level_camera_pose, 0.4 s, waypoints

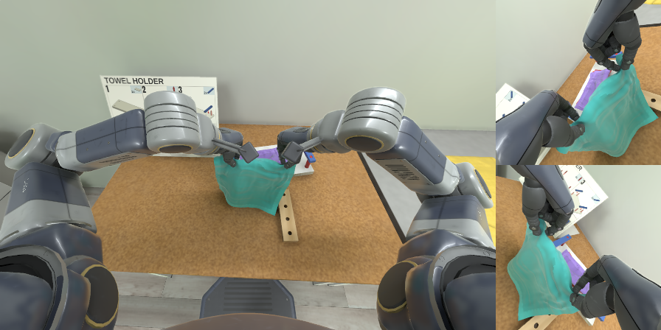R 103 349 282, 0 100 0, -46 0 89, 0, tips 16 41 123, 17 55 125, 7 45 63, -10 43 56, -22 42 51. L -41 350 280, 0 100 0, -42 0 -91, 0, tips 15 -49 123, 15 -65 125, 6 -45 62, -10 -43 56, -22 -42 51. Base. Head 0 52. Camera 1376, 0 79 62, 100 0 0
R526587320500600500454500589000t500500500i500500500m500500500r500500500l500500500 L490588320500600500458500409000t500500500i500500500m500500500r500500500l500500500 B500500500 E500500

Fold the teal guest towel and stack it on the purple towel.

R532572337500600500449500586000t500505499i501494498r500500501 L495573334500600500466500406000t500496498i501507498l501501500
